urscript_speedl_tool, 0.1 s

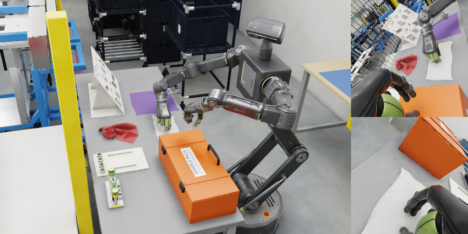R -11 1243 1778, 0 100 -3, 23 -3 -97, 27, tips 16 28 122, 23 69 124, 6 71 124, -10 40 63, -21 39 57. L 114 1019 1499, -7 100 6, 76 9 -65, 21, tips 15 -29 125, 23 -65 126, 6 -65 125, -10 -40 66, -22 -39 59. Base. Camera 1257, 2 55 83, 100 -3 0

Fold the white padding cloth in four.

speedl(in_tool([0.000, 0.000, 0.000, 0.00, 0.00, 0.00]), a=5) # right
rq_move(198) # right
set_thumb([-0.007, -0.025, 0.008]) # right
set_index([0.000, 0.000, 0.000]) # right
set_middle([0.000, 0.010, 0.005]) # right
set_ring([0.000, 0.000, 0.000]) # right
set_little([0.000, 0.000, 0.000]) # right
speedl(in_tool([0.004, -0.001, -0.004, 0.00, 0.00, 0.00]), a=5) # left
rq_move(198) # left
set_thumb([0.000, 0.000, 0.000]) # left
set_index([0.000, 0.000, 0.000]) # left
set_middle([0.000, 0.000, 0.000]) # left
set_ring([0.000, 0.000, 0.000]) # left
set_little([0.000, 0.000, 0.000]) # left
set_base([0.000, 0.000, 0.00])
